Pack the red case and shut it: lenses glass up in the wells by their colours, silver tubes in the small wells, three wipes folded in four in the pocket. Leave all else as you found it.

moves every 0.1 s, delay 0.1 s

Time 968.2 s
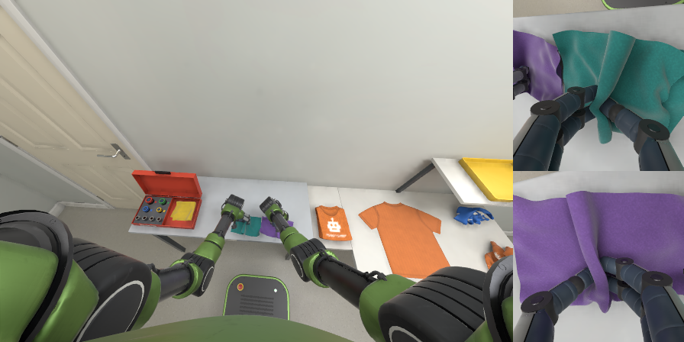C554 R532754336498600500402498519001t500491646i512508648m488509648e542651272 L485748338547588495412547510000t500507647i512494648m488495648e451657262

Rt500502499i500492499m500492499
Rt500507497i500495498m500494498
Rt500514494i500490495m500489495
Rt500521490i500485492m500485492
Rt500522489i500484492m500484492
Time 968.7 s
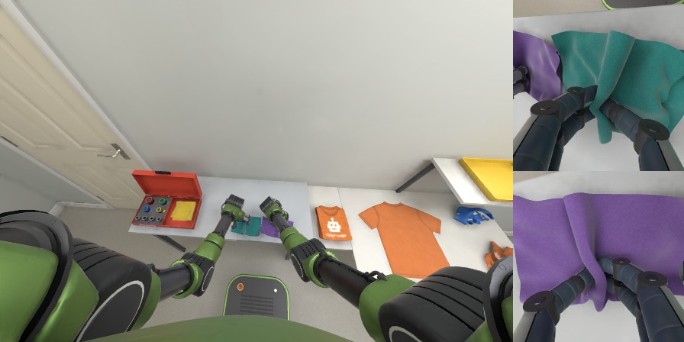C554 R532754336498600500402498519000t500491647i512506647m488506648e542651272 L485748338547588495412547510000t500507647i512494648m488495648e451657262

hold
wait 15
R500499499500500501500
R500497499501500503500 L501499499
R499495499501500505500 L501498499500500499500
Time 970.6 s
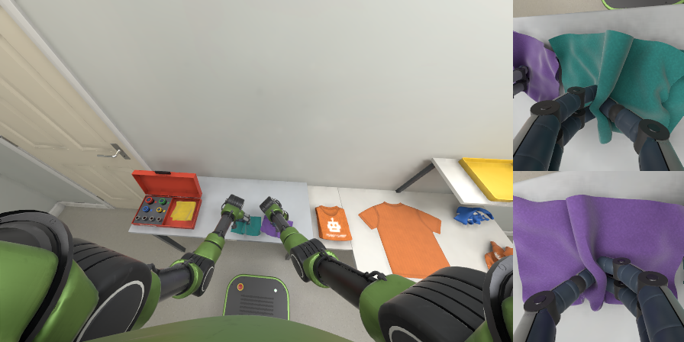C554 R532754336497600500402497519000t500491647i512506647m488506648e543651271 L485748338547588495412547510000t500507647i512494648m488495648e451657262

R498494500501499507500 L502497499
R498493499501499509500 L501497498
R498491500502499510500 L502497498500500499500
R497491499502499511500 L502497498
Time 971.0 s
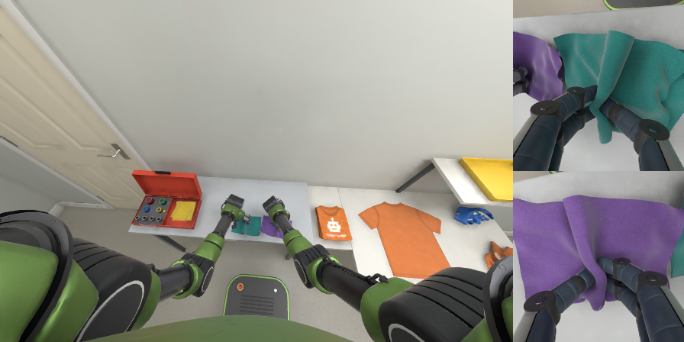C554 R531752336487599502402486517000t500491647i512506647m488506648e546653266 L485747337548588495413548510000t500507647i512494648m488495648e451657262

R497491500502499511500 L502496499500499499500
R497492500502499511500 L502496499500499499500
R497491501502499511500 L502495499499499498500
R496491500502499511500 L503495498
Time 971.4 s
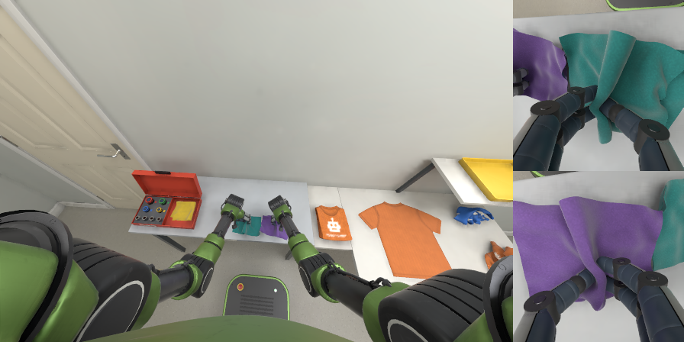C554 R529749336473596504405473516000t500491647i512506647m488506648e549655261 L486746337549587495414549509000t500507647i512494648m488495648e451657262

R495489500502499510500 L503494498500499498500
R494488500502498509500 L504492498
R493486502502498509500 L505491498500500498500
R493486502502498509500 L506489499500500498500
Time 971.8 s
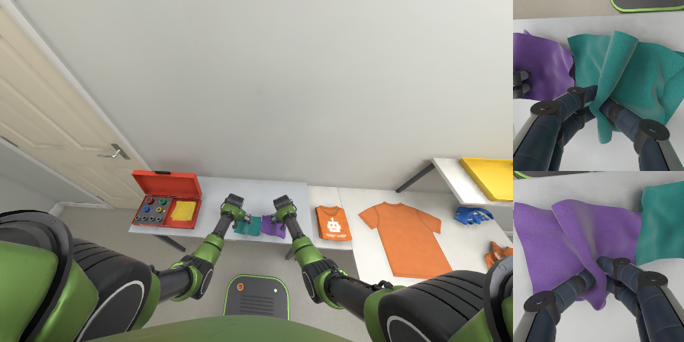C554 R527745337462592505409461513000t500491647i512506647m488506648e551656257 L487744337551586495415551509000t500507647i512494648m488495648e450657260

R492487501501498509500 L507489498499499498500
R492487501501498509500 L507488499500499498500
R492487502501498508500 L507488499500499497500
R492487502501498507500 L507488498
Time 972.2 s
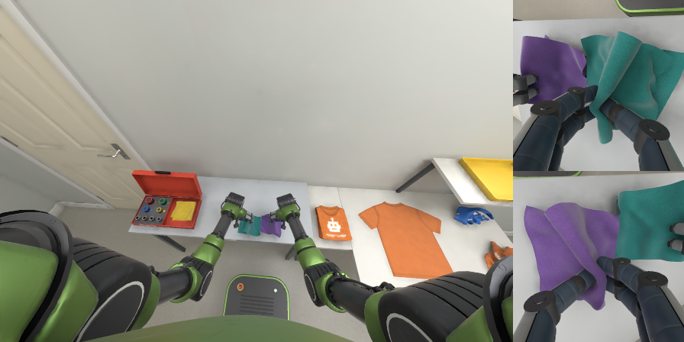C554 R524740338453588505413453511000t500491647i512506647m488506648e552656256 L490740337553585495416553508000t500507647i512494648m488495648e450657260

R491487502501498506500 L507488498500499498500
R490487501501498505500 L508488498500499498500
R490487501501498504500 L508487498
R490487501500498503500 L508487498499500498500
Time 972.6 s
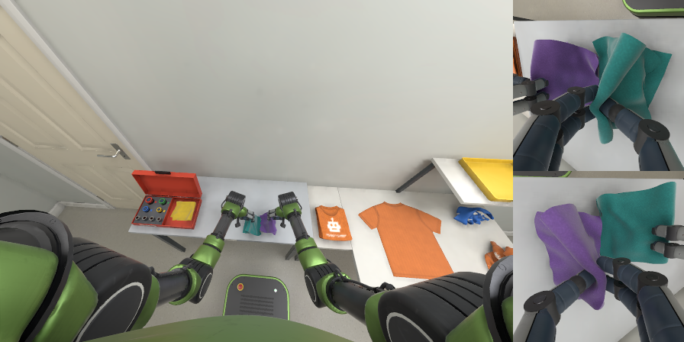C554 R520735339446584505416446508000t500491647i512506647m488506648e552656255 L493735337555583496417555507000t500507647i512494648m488495648e450657258

R490487502500498503500 L508486498499500498500
R491486502500499503500 L508486498500499498500
R492486502500499503500 L507485498500499498500
R494485501 L505485498
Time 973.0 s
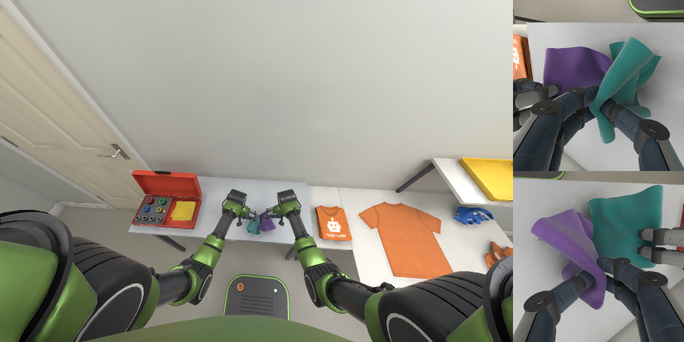C554 R517731340443582504418443506000t500491647i512506648m488506648e552656256 L496731336557582496418557506000t500507647i512494648m488495648e450658257

R496484500 L503484499
R498483499 L502484499
R499483499 L501483499
R500484499 L500483499
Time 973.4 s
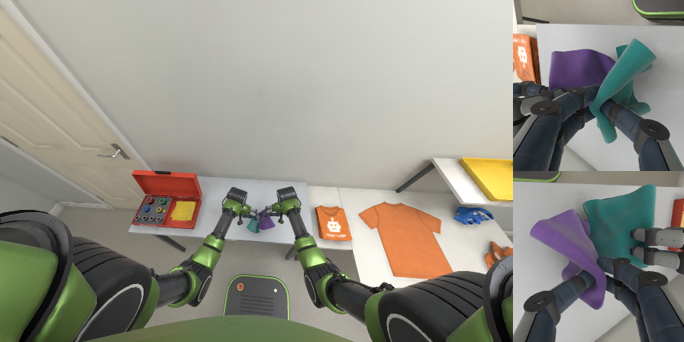C554 R516725340443582504418443506000t500491647i512506648m488506648e552656255 L497725336558582496418558505000t500507647i512494648m488495648e450658257

R500484499 L500484499
R500485499 L500485499
R500487499 L500487499
R500490499 L500490499
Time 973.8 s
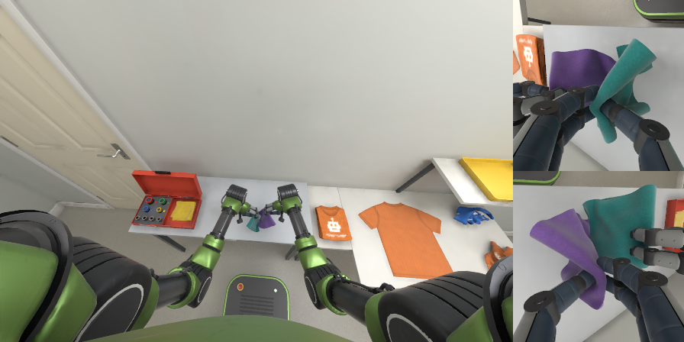C554 R516720340443582504418443506000t500491647i512506648m488506648e552657255 L497719336558582496418558505000t500507647i512494648m488495648e450658256

R500493499 L500493499
hold
R500498499 L500498499
hold
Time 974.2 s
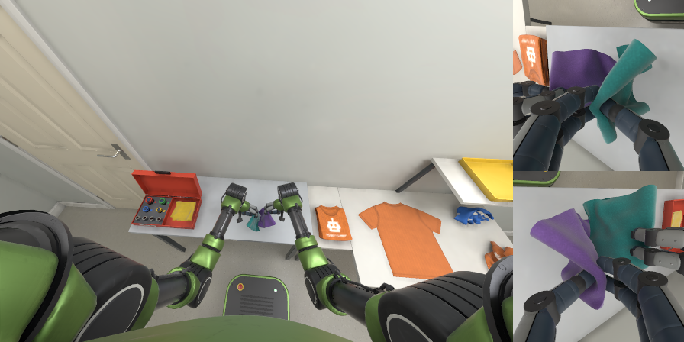C554 R516718340443582504418443506000t500491647i512506648m488506648e552657254 L497718336558582496419558505000t500507647i512494648m488495648e449658256

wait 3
B500502500
B501510500
B503521500
B505531500
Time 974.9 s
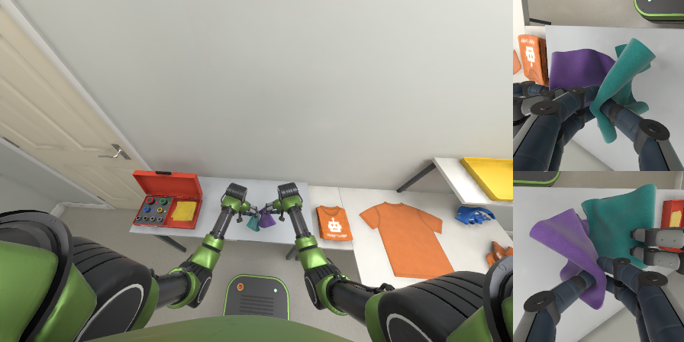C554 R513718341442581504419442506000t500491647i512506648m488506648e548657255 L494718337557582496418557506000t500507647i512494648m488495648e445658257

B506540500
B507549500
B508555500
B509559500
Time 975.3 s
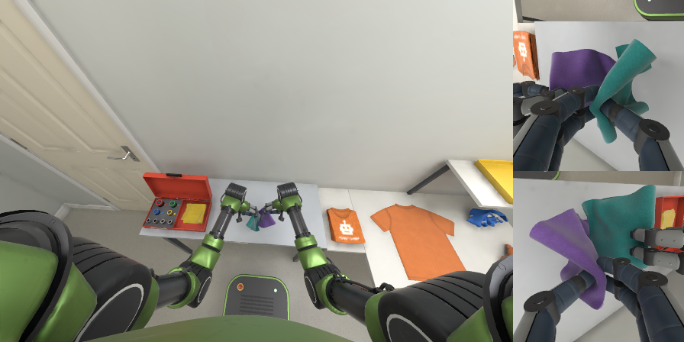C554 R508717342443582504418443506000t500491647i512506648m488506648e544655256 L489717338558582496419558505000t500507647i512494648m488495648e441656258

B509561500
B509562500
B509560501
B509556501
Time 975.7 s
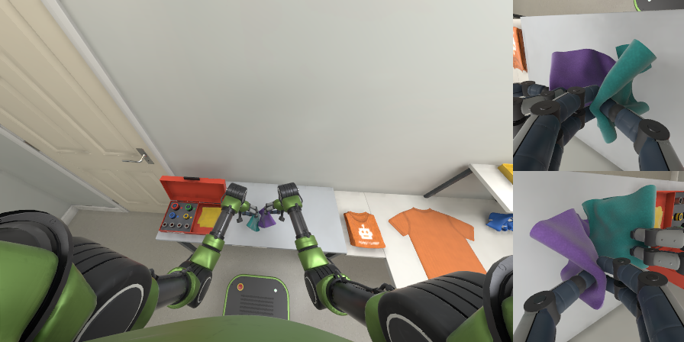C554 R511720342443582504418443506000t500491647i512506648m488506648e548658256 L492719338558582496419558505000t500507647i512494648m488495648e445659258

B508551500
B506545500
R502499499501500500500 B505536500
R503499498 B504526500
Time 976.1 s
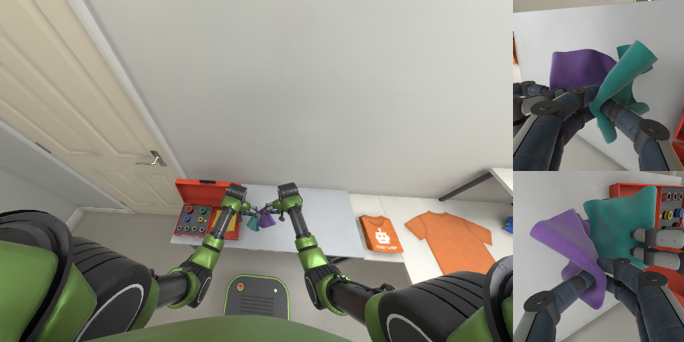C554 R512717341443582504418443506000t500491647i512506648m488506648e549656255 L493717337558581496419558505000t500507647i512494648m488495648e447657256

B502515500
hold
hold
hold
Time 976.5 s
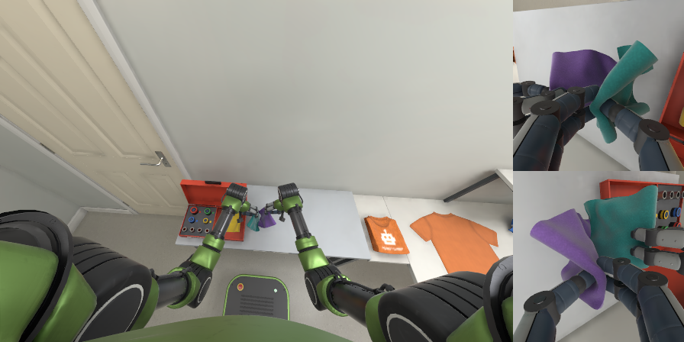C553 R521716342443582504418443506000t500491647i512506648m488506648e557655256 L502716338558582496419558505000t500507647i512494648m488495648e455656258

hold
hold
hold
hold
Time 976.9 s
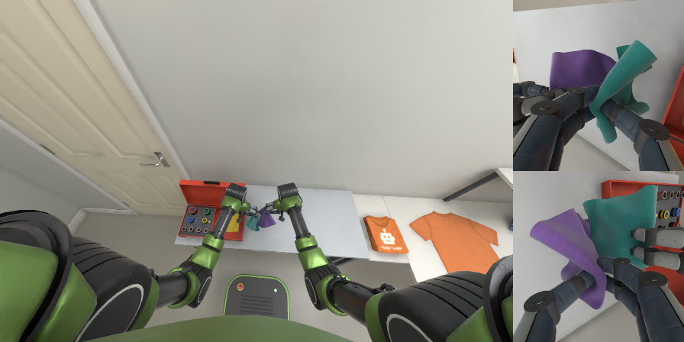C553 R512714344443582505418443506000t500491647i512506648m488506648e548653258 L492714340558582496419558506000t500507647i512494648m488495648e445654260

hold
hold
hold
hold
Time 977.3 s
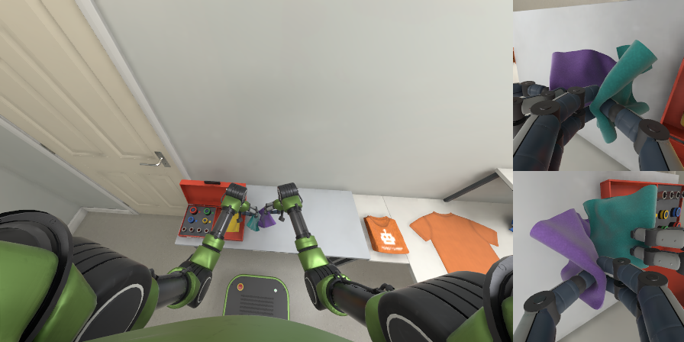C553 R513714344443582505418443506000t500491647i512506648m488506648e549653258 L494714340558582496419558506000t500507647i512494648m488495648e446654260

hold
hold
hold
hold
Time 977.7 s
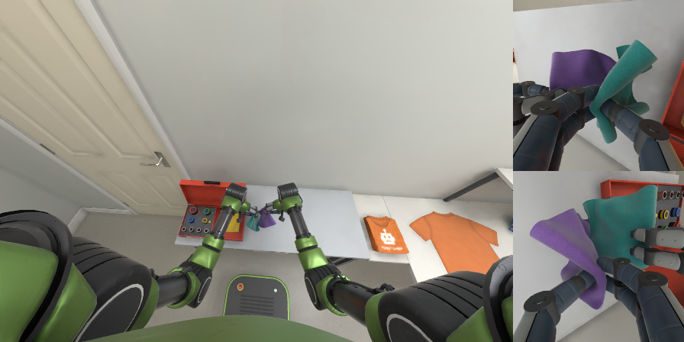C553 R512714344443582505418443506000t500491647i512506648m488506648e549653258 L493714340558582496419558506000t500507647i512494648m488495648e446654260

hold
R501499499 L501499499 B500501500
R502499499 L502499499 B500502500
R503499499 L503499499 B500503500
R504500499 L504500499 B500504500
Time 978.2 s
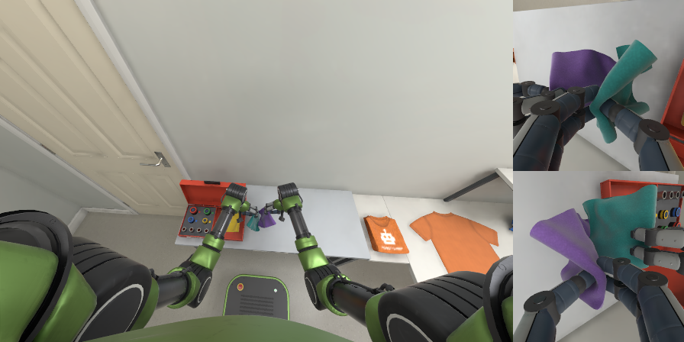C553 R512714344443582505418443506000t500491647i512506648m488506648e548653258 L493714340558582496418558506000t500507647i512494648m488495648e446654260

R505500499 L505500499 B500504500
R506499498 L506499498 B500505500
R507499498 L507499498 B500506500
R508499498 L508499498 B500507500
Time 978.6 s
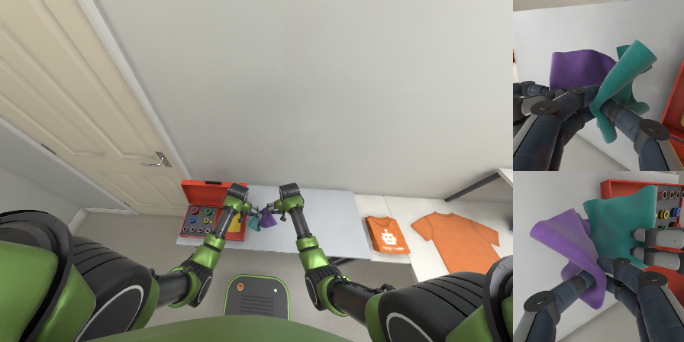C553 R520716343443582504418443506000t500491647i512506648m488506648e555655257 L501716339558582496418558505000t500507647i512494648m488495648e453656259

R508499499 L508499499 B500507500
R509499498 L509499499 B500508500
R510500498 L510499498 B500509500
R511500498 L511500498 B500510500
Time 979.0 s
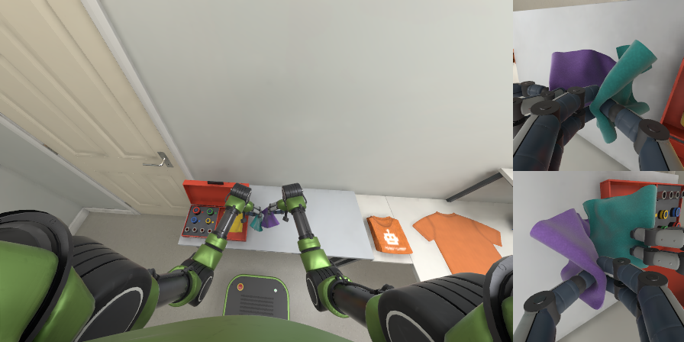C554 R521719345443582504418443505000t500491647i512506648m488506648e554658259 L502719341557582496418558505000t500507647i512494648m488495648e451659263

R512500498 L512500498 B500511500
R513499498 L513499498 B500511500
R514499498 L514499497 B500511500
R514499498 L514499498 B500512500
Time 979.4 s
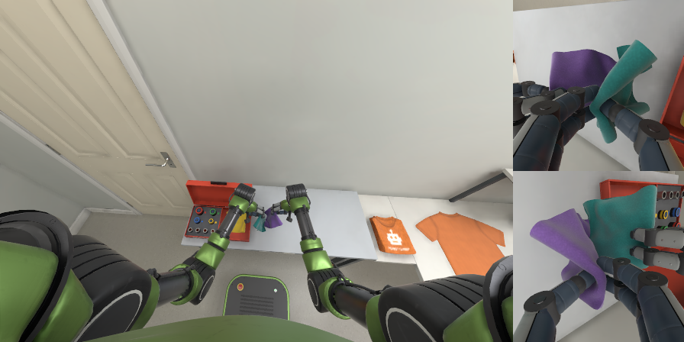C554 R524723341443582505418443506000t500491647i512506648m488506648e552662253 L505723337557582496418558506000t500507647i512494648m488495648e449663260

R516500497 L516499498 B500513500
R516499498 L516499498 B500514500
R516499498 L516500497 B500514500
R516499498 L516500497 B500514500
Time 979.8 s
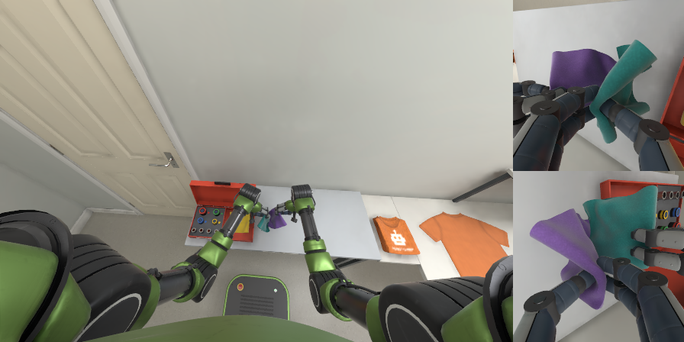C555 R528719339443582503418443504000t500491647i512506648m488506648e553659252 L510719335557582497418558504000t500507647i512494648m488495648e451658259

R517500497 L517499498 B500515501
R519500497 L519499498 B500516501
R519499497 L519499498 B500516500
R519499497 L519500497 B500516500
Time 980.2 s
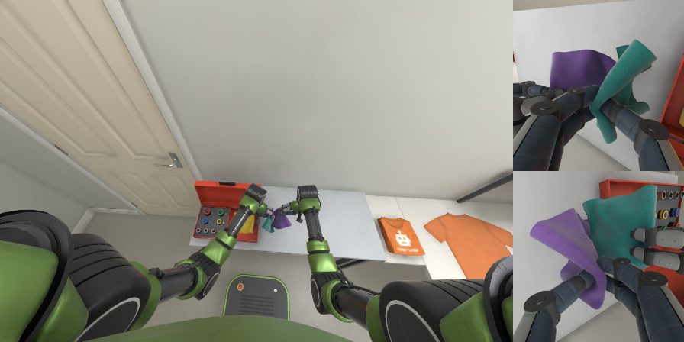C553 R533715341443582505418443506000t500491647i512506648m488506648e550654253 L514715337557582496418558506000t500507647i512494648m488495648e450653265

R519499497 L519499497 B500516500
R519500497 L519499497 B500516500
R520500497 L520499497 B500517500
R520500497 L520499497 B500517500
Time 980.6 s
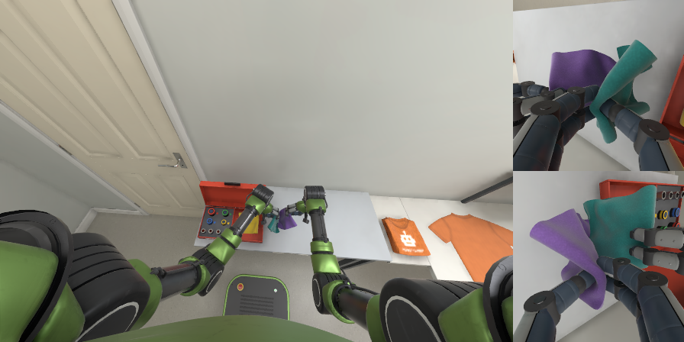C554 R543718337443582505418443506000t500491647i512506647m488506648e555658250 L524718334557582496418558505000t500507647i512494648m488495648e457656264

R520499497 L520499497 B500517500
R520499498 L520499498 B500517500
R520499498 L520500497 B500518500
R520499497 L520499497 B500518500
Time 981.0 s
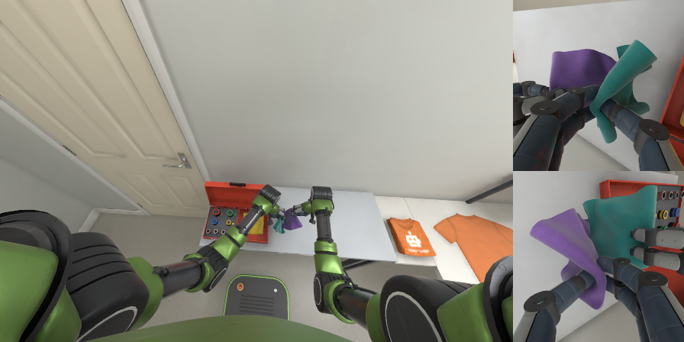C554 R552718338443582505418443507000t500491647i512506648m488506648e555657251 L533718334557582495418558506000t500507647i512494648m488495648e460654269

R520499497 L520499497 B500517500
R520499497 L520499498 B500517500
R521500497 L521499498 B500517500
R521500498 L520499497 B500517500
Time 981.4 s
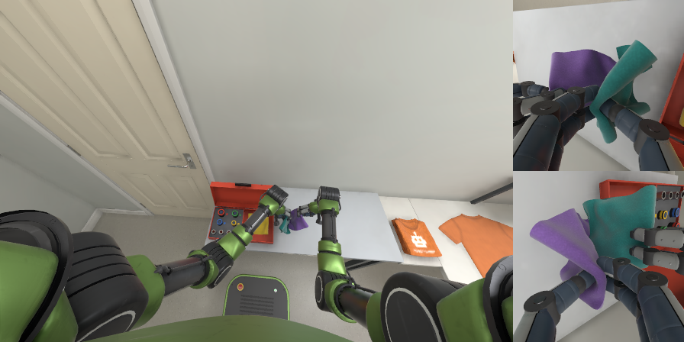C554 R560717337443582505418443506000t500491647i512506648m488506648e559656251 L541717333557582496418558506000t500507647i512494648m488495648e466652270

R520499498 L520499497 B500517500
R519499498 L520499497 B500517500
R519499497 L519499497 B500516500
R518499497 L519499497 B500516500
